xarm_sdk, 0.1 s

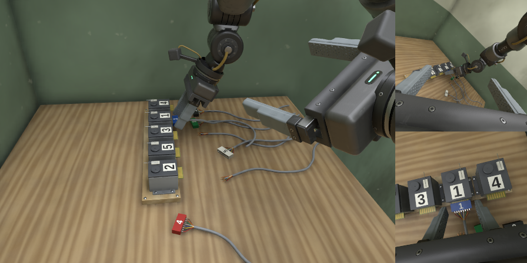R 531 -335 46, 48 -4 -88, -6 -100 1, 52. L 445 -3 286, 37 -91 -17, -80 -41 44, 110. Base. Camera 621 313 428, -17 -82 -54, -98 19 3
right.set_servo_cartesian([531.1, -334.8, 45.6, 179.6, -29.0, -3.3])
right.set_gripper_position(402)
left.set_servo_cartesian([444.8, -3.5, 286.3, 111.0, -62.0, 3.2])
left.set_gripper_position(850)
base.move(0.0, 0.0, 0.0)

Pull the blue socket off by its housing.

right.set_servo_cartesian([532.3, -335.1, 43.6, 179.5, -29.0, -3.3])
left.set_servo_cartesian([444.8, -3.6, 286.4, 111.1, -62.0, 3.2])
base.move(-0.2, 0.0, 0.0)
